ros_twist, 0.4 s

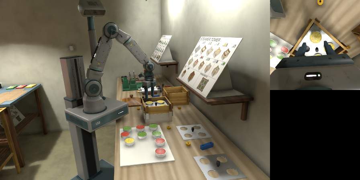R 265 349 160, -1 -1 -100, -1 100 -1, 62. Base. Camera 1078 -683 615, -65 70 -29, 74 67 -6

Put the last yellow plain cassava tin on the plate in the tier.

twist: {linear: {x: 0.189, y: -0.107, z: 0.058}, angular: {x: 0.01, y: 0.00, z: 0.00}}
gripper: {position: 0.062}
cmd_vel: {linear: {x: 0.000, y: 0.000}, angular: {z: 0.000}}
